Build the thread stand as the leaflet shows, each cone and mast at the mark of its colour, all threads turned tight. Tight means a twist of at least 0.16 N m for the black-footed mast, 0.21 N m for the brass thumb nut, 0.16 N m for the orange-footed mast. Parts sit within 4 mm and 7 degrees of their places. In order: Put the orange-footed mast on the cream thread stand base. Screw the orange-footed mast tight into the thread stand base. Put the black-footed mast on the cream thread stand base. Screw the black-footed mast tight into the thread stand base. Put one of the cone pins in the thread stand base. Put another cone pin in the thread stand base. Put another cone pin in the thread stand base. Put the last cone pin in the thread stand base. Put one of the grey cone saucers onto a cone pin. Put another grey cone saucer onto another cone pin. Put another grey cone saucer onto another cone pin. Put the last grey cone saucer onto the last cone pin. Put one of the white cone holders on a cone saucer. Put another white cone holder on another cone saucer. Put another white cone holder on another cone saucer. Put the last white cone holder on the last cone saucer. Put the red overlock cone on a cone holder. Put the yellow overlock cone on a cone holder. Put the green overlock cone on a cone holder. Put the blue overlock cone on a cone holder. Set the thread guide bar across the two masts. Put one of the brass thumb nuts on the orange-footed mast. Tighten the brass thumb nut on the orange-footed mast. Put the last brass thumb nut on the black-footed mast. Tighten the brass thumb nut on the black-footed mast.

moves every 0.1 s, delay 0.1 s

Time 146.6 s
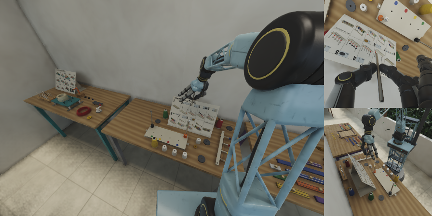C540 R561618421491597523400492495002t500486675i530601674m500511677r470604673e559512298

R465502450
R467511452
R469522456499501500500
R475535464
R481546471
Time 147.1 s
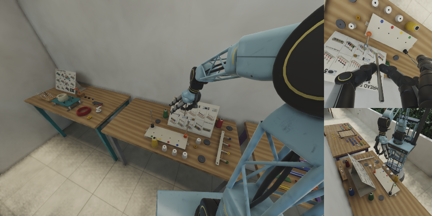C540 R543624395492597523400493497002t500486675i530601674m500511677r470604673e554507276

R488554482499500501500
R493558490
R498560496
R500560499500501500500
R500560501
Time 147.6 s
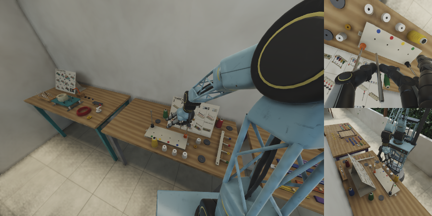C540 R538658388492597522400492498002t500486675i530601674m500511677r470604673e553510290

R500558501
R501551500
R501541500
R501528500
R501517500
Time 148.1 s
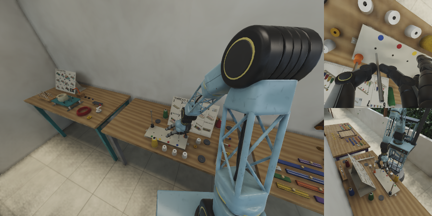C540 R538682388492597522400492498002t500486675i530601674m500511677r470604673e554517309

R501507500
hold
R500500500
hold
hold
R501502497
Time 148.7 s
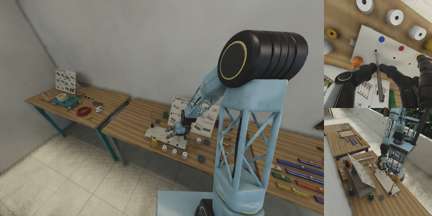C540 R538685388492597523400492498002t500486675i530601674m500511677r470604673e554519313

R502504495
R501506496
R500506498
R500507499
R500506500
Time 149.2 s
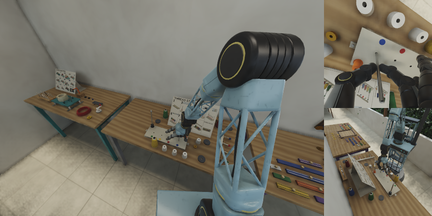C540 R538688387492597523400492498002t500486675i530601674m500511677r470604673e554520315

R500504500
hold
hold
hold
R501503500
R501506499
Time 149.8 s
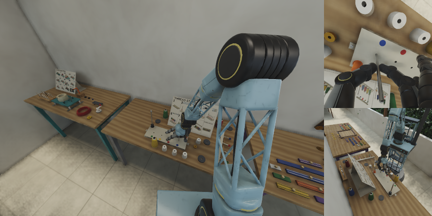C540 R538689387492597522400492498002t500486675i530601674m500511677r470604673e554520316

R501507499
R501506499
R500504500
hold
hold
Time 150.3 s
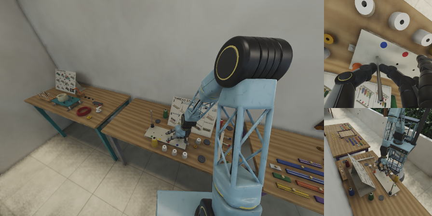C540 R539692386492597522400492498002t500486675i530601674m500511677r470605673e555522319

hold
Rt500507497m500489495r500502499
Rt500499500m500499500r500501500
Rm500501500
Rt500499500
hold
Rt500499500i500502499m500501500r500502499
Rt500495500i500503498m500505500r500503498
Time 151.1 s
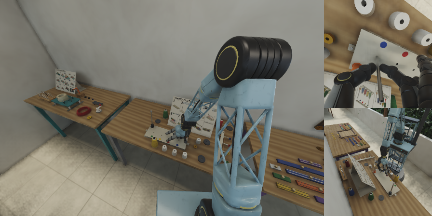C540 R539692386492597522400492498006t500484675i530601674m500513678r470604673e554522319

Rt500490500i500513492m500509500r500509494
Rt500492500i500514491r500509494
Rt500496500i500513491m500504500r500509494
Ri500507494r500506495
Ri500506495r500506495
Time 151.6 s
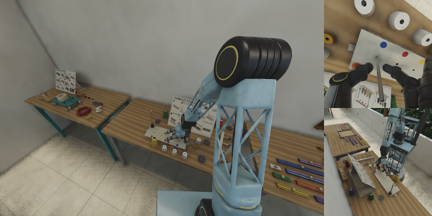C540 R539692386492597522400492498022t500476676i530616664m500521678r470614666e554522319

R500495500i500508493r500509492
R500486500i500510492r500508493e497493488
R501475499i500505496e497487477
R501464499i500503497e498484467
R501455500i500501499e499482460
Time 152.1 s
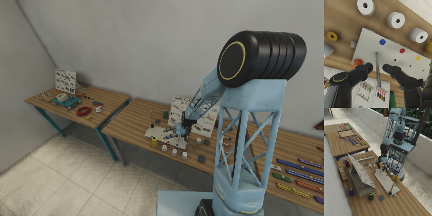C540 R539685386492597523400492498022t500476676i530624658m500521678r470624657e554519314

R500449500e499482456
R501446501e499484455
R504443503
R509443507499499500500
R516445514
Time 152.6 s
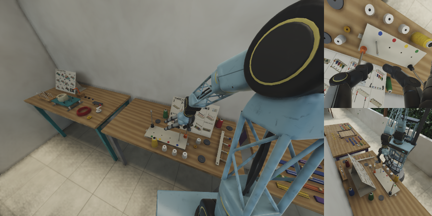C540 R540656387492597523400492497022t500476676i530624657m500521678r470624657e554509290

R525452521
R533460527500499500500
R540471532
R545482535
R547490537500500500500
